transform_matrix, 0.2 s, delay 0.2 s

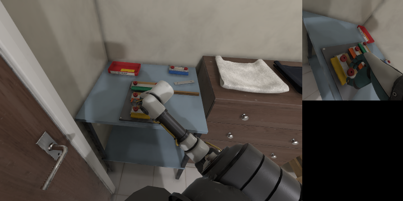R 449 -351 56, 0 -1 -100, 98 -22 0, 35, tips 15 21 124, 24 72 125, 6 72 125, -10 40 63, -21 39 58. Base. Head -39 44. Camera 68 -56 611, 53 -45 -72, -63 -77 2
matrix: 0.219 0.976 0.001 0.449 0.976 -0.219 -0.009 -0.351 -0.008 0.003 -1.000 0.056; gripper: 0.035; thumb: 0.015 0.021 0.124; index: 0.024 0.072 0.125; middle: 0.006 0.072 0.125; ring: -0.010 0.040 0.063; little: -0.021 0.039 0.058
base: 0.000 0.000 0.000
head: -0.688 0.771

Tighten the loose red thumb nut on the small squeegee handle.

matrix: -0.542 0.840 -0.001 0.447 0.840 0.542 0.000 -0.351 0.001 0.000 -1.000 0.056; gripper: 0.021; thumb: 0.015 0.032 0.124; index: 0.024 0.062 0.125; middle: 0.006 0.063 0.125; ring: -0.010 0.040 0.066; little: -0.021 0.039 0.060
head: -0.686 0.772
